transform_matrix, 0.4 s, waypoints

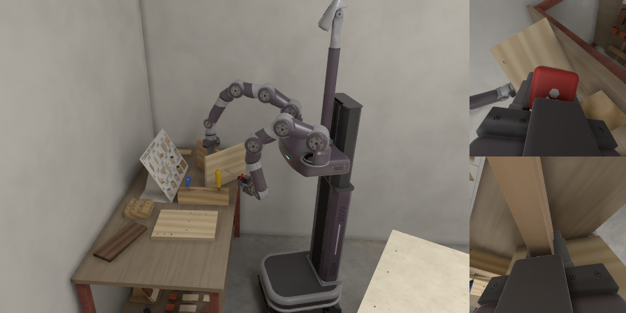R 474 -385 888, -3 5 -100, -86 -51 0, 22. L 326 -122 858, 20 -95 -24, 55 31 -78, 46. Base. Camera 681 1608 1908, -15 -88 -45, -99 17 0
right matrix: 0.508 -0.861 -0.027 0.474 -0.860 -0.509 0.046 -0.385 -0.054 0.000 -0.999 0.888; gripper: 0.022
left matrix: -0.813 0.546 0.202 0.326 -0.026 0.312 -0.950 -0.122 -0.582 -0.777 -0.239 0.858; gripper: 0.046
base: 0.000 0.000 0.000

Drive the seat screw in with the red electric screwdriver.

right matrix: 0.500 -0.865 -0.044 0.471 -0.863 -0.502 0.058 -0.381 -0.072 0.009 -0.997 0.888; gripper: 0.000
left matrix: -0.810 0.550 0.206 0.329 -0.023 0.320 -0.947 -0.127 -0.587 -0.772 -0.246 0.858; gripper: 0.036
